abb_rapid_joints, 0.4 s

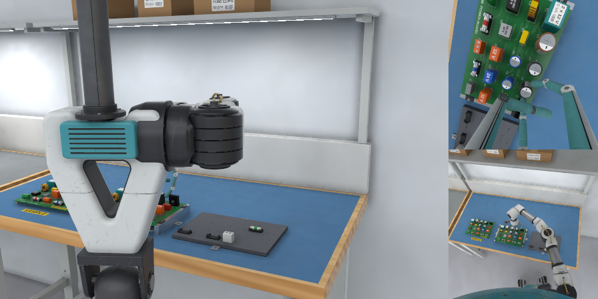R joints 88 1 -94 40 -87 86 -111, 658 72 68, -4 1 -100, 87 -50 -4, 57, tips 0 53 154, 23 13 200, -23 13 200. Torso joints 385. Base. Camera -784 -297 599, 97 9 -25, 9 -100 -2
MoveAbsJ [87.7,1.2,-94.3,39.9,-87.1,85.9,-111.5], vmax, fine, tool0;
g_MoveTo 57.4;
Set_thumb [0.0,53.1,154.1];
Set_index [22.8,13.0,199.8];
Set_middle [-22.7,12.7,199.7];
Set_torso [384.9];
Set_base [0.0,0.0,0.0];

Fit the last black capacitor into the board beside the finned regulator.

MoveAbsJ [91.0,1.6,-93.2,40.9,-86.0,89.1,-110.9], vmax, fine, tool0;
g_MoveTo 57.7;
Set_thumb [0.0,53.1,154.6];
Set_index [23.1,12.4,200.5];
Set_middle [-22.6,12.2,199.9];
Set_base [0.0,0.1,0.0];
